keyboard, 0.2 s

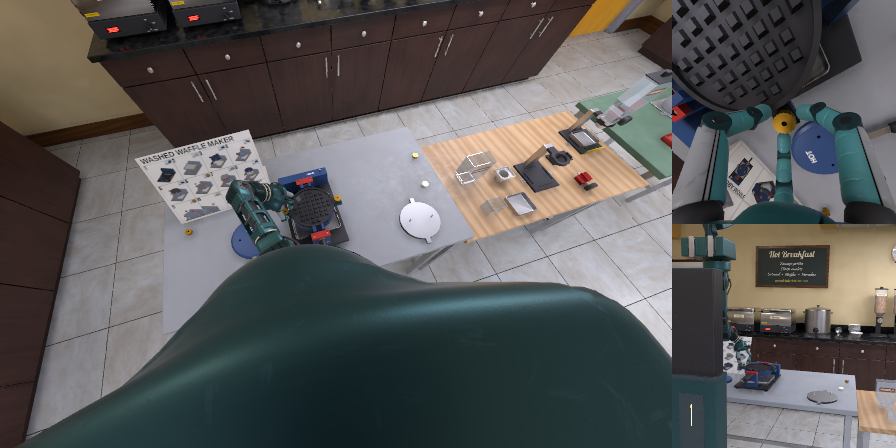R -200 773 421, 14 99 5, -69 13 -72, 36, tips 0 -26 152, 22 13 153, -23 13 152. Base. Camera 905, 0 90 43, 100 0 0

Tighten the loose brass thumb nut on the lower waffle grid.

> x1
